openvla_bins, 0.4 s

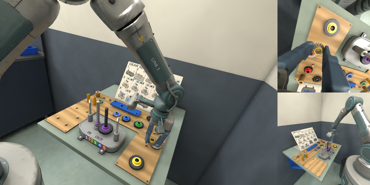R 43 204 553, -25 84 48, -91 -37 18, 32. Base. Camera 503, 16 -88 -45

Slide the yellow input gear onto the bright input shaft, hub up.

92 64 113 132 108 119 60 128 128 128
